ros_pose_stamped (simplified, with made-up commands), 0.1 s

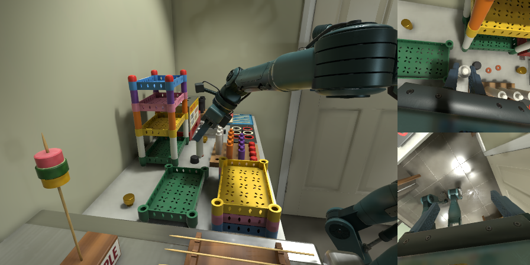R 347 -288 233, 0 0 -100, 0 -100 0, 110. L 642 217 133, 57 10 -82, 18 -98 0, 21. Base. Camera 348 751 379, 45 -82 -36, -88 -48 -2
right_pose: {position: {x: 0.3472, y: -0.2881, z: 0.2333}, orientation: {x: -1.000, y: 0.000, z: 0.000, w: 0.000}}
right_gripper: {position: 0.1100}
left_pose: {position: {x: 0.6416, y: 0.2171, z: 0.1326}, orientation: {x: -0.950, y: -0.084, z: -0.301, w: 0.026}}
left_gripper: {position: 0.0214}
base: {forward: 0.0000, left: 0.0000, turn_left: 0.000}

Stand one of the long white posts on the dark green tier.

left_pose: {position: {x: 0.6615, y: 0.2647, z: 0.1362}, orientation: {x: -0.949, y: -0.084, z: -0.302, w: 0.027}}
left_gripper: {position: 0.0004}
base: {forward: -0.0001, left: 0.0001, turn_left: 0.000}
